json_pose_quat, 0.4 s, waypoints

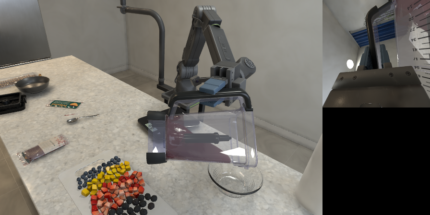R 439 429 301, 99 11 -7, -8 9 -99, 22. Camera 831 680 526, -60 -63 -50, -73 69 1
{"arm": {"position": [0.439, 0.429, 0.301], "rotation": [0.529, -0.521, 0.513, -0.431], "gripper": 0.022}}

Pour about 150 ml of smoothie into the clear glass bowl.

{"arm": {"position": [0.430, 0.437, 0.310], "rotation": [0.528, -0.523, 0.488, -0.457], "gripper": 0.001}}
